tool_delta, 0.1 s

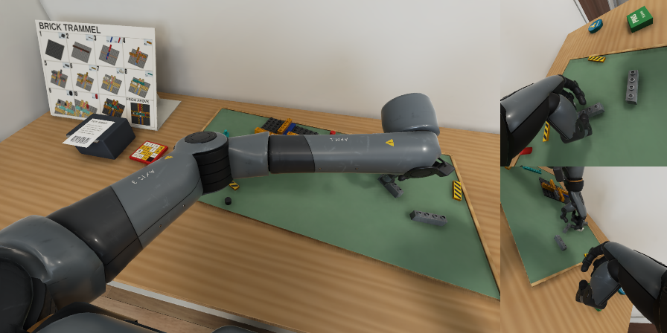R 520 335 133, 0 100 1, -21 -1 98, 7, tips 17 30 108, 25 63 109, 6 44 75, -13 40 66. L 353 418 343, -7 100 -2, -87 -7 -49, 8, tips 17 -29 107, 25 -64 109, 6 -44 75, -13 -40 67. Base. Camera 457, 0 73 68, 100 0 0

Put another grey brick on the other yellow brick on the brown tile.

R500500500500500500499t500500500i500500500m500501500r500501500 L499495509500500501502t500501500i500499500m500500500r500499500 B500500500
